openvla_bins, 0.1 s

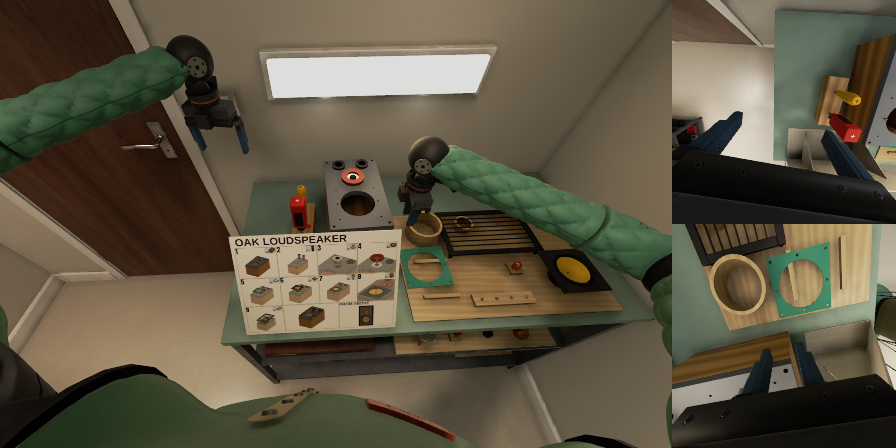R 209 -22 759, 0 63 78, 7 78 -62, 33. L -302 -208 713, 0 63 78, 99 10 -8, 110. Base. Camera 780, 0 -63 -78

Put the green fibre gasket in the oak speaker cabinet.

138 144 128 128 130 128 77 128 128 128 128 128 128 255 128 128 128
